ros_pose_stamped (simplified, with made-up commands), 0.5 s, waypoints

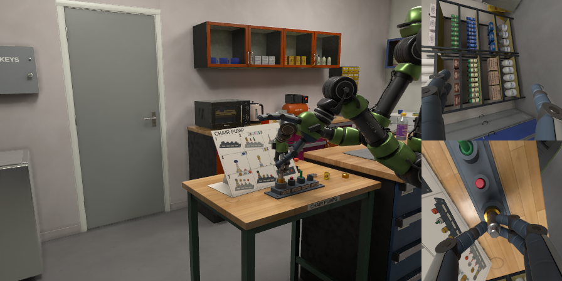R 596 -141 122, -2 2 -100, -62 79 3, 11, tips 0 -14 144, 12 15 146, -12 14 146. L 527 412 367, 87 36 -34, -31 -14 -94, 126, tips 0 75 145, 12 -74 147, -12 -74 147. Base. Camera 351 1280 537, 39 -90 -19, -92 -39 -2
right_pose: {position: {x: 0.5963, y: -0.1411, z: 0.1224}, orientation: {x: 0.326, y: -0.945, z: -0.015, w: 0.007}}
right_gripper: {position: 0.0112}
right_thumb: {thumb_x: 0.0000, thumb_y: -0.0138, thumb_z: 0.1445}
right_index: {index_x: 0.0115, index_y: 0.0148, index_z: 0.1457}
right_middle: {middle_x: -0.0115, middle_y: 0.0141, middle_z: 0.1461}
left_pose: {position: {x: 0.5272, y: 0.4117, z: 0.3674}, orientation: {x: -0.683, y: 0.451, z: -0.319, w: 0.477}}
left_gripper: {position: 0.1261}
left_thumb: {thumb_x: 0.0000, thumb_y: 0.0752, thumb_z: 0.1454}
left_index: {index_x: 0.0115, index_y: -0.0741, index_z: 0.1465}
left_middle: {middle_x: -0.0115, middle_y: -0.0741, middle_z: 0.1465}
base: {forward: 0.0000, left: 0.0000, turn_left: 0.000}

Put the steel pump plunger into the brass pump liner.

right_pose: {position: {x: 0.5963, y: -0.1422, z: 0.1228}, orientation: {x: 0.321, y: -0.947, z: -0.015, w: 0.008}}
right_gripper: {position: 0.0213}
right_thumb: {thumb_x: 0.0000, thumb_y: -0.0197, thumb_z: 0.1448}
right_index: {index_x: 0.0115, index_y: 0.0205, index_z: 0.1461}
right_middle: {middle_x: -0.0115, middle_y: 0.0199, middle_z: 0.1464}
